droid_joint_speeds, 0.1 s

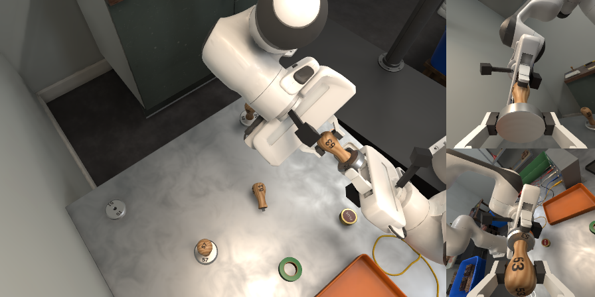R joints 10 6 25 122 78 56 -74, 483 87 284, -20 88 -44, 76 -14 -63, 33. L joints -3 8 4 153 112 109 -12, 470 143 255, 20 -88 44, -78 -41 -47, 52. Camera 823 163 796, -33 -34 -88, -71 70 0

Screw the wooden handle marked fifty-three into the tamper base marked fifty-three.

[0.03, 0.02, -0.02, -0.02, -0.01, 0.00, 2.10, 0.71, 0.03, 0.01, -0.04, -0.01, -0.04, 0.01, -2.12, 0.47]
